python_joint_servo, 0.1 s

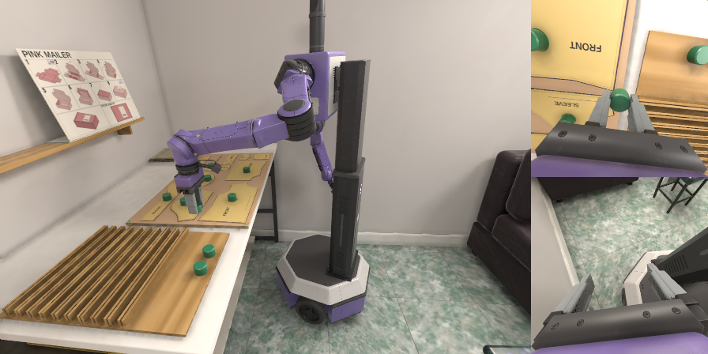R joints 17 6 -5 35 43 -32 -33, -78 -293 466, -65 14 -75, -1 98 19, 94. L joints 121 124 51 102 -80 -98 30, 270 610 876, 0 1 -100, -25 97 1, 33. Torso joints 816. Base. Camera -274 1137 1286, 43 -81 -41, -89 -44 -7
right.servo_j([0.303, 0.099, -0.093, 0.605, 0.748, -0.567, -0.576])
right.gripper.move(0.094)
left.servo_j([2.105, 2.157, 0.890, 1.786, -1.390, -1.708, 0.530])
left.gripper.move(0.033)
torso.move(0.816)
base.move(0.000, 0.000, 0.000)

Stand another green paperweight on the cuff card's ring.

right.servo_j([0.304, 0.099, -0.093, 0.608, 0.749, -0.565, -0.578])
left.servo_j([2.091, 2.073, 0.809, 1.958, -1.406, -1.677, 0.771])
left.gripper.move(0.000)
